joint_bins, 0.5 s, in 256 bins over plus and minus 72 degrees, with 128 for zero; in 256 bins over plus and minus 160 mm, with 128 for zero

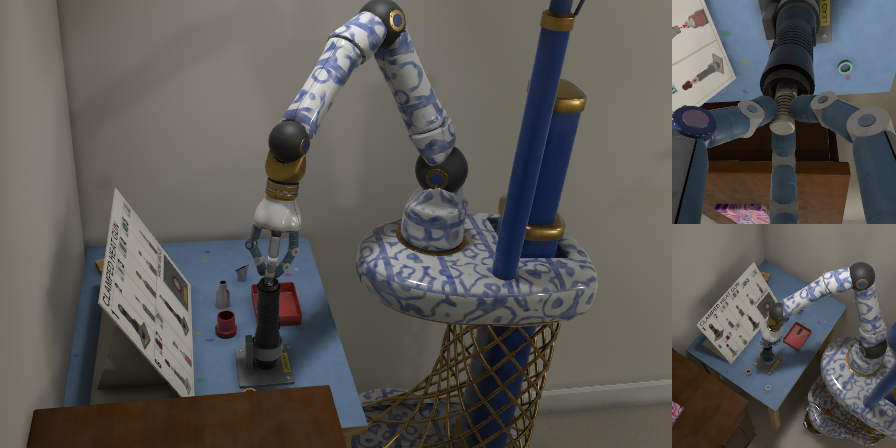R joints 25 25 61 116 -24 41 -95, 438 222 235, 12 20 -97, -81 58 1, 11, tips 0 -14 145, 12 6 145, -11 6 145. Torso joints 523. Base. Camera 528 1419 1026, -15 -86 -49, -99 13 7

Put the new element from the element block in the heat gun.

127 129 127 129 127 127 129 26 128 128 128 128 128 128 128 128 128 128 128 128 128
